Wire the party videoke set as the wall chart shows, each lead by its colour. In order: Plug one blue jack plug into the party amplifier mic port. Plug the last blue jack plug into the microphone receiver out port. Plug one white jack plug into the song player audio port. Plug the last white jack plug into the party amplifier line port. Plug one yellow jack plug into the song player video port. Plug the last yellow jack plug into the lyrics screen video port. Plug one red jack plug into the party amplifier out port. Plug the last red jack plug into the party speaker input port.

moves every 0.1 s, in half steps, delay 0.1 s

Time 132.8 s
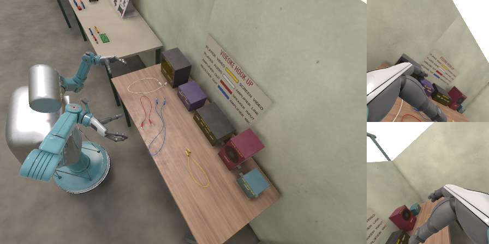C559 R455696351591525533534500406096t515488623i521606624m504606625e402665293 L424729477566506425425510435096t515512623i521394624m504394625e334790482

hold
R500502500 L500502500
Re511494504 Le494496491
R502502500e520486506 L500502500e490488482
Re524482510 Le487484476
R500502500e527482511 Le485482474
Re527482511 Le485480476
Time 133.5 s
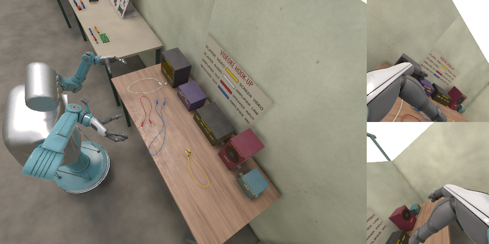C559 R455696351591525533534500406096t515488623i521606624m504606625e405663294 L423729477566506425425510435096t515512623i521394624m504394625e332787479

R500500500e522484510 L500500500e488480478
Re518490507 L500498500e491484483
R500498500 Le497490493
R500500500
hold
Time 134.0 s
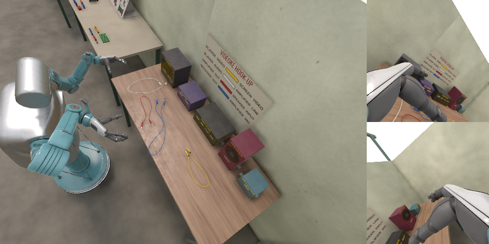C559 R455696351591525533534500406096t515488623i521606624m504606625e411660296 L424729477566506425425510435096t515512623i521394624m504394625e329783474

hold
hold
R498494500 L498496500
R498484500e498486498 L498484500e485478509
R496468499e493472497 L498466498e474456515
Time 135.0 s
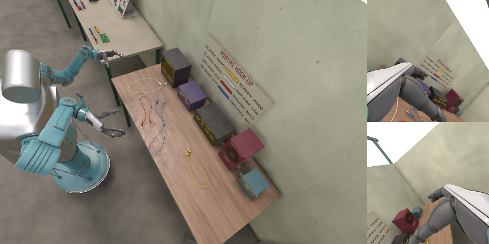C559 R454683351591525533534500406096t515488623i521606624m504606625e407650294 L423715477566505425425511435096t515512623i521394624m504394625e324769479

R502464502e496466499 L502464500e491454504
R502464500e498466498 L502464500e491452506
R502466500500500502500e498466498 L502466502e487450505
R502476502e503466504 L502476502500500502500e484454501
R504490501e505480503 Le486470501
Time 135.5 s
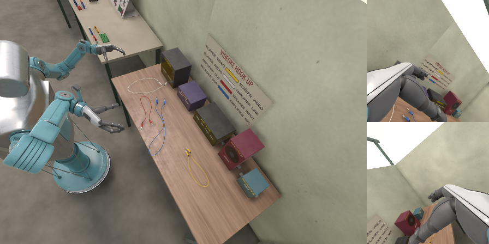C559 R455673351591525533534500406096t515488623i521606624m504606625e406640294 L423706477566505425425510435096t515512623i521394624m504394625e321756481

hold
hold
hold
hold
hold
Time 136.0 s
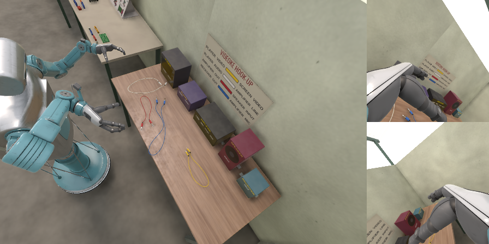C559 R455672351591525533534500406096t515488623i521606624m504606625e407638295 L424706477566506425425510435096t515512623i521394624m504394625e319752481

Ri499500500m500495500
Ri497500500m500471496
Ri495500500m501447477
Rm502449460
Ri497500500m502470456
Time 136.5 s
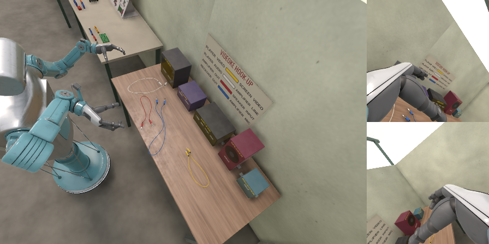C559 R455672351591525533534500406080t515488623i517605624m505562611e407638295 L424705477566506425425510435096t515512623i521394624m504394625e319752481

Rm501490472
hold
hold
hold
Li499500500m500505500
Li497500500m500529496
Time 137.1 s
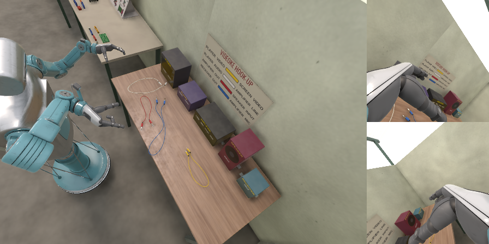C559 R455672351591525533534500406072t515488623i515605624m506544575e407638295 L424705477566506425425510435096t515512623i521394624m504394625e319752481

Li496500500m501553477
Li495500500m502551460
Lm501530456
hold
Lm501501490
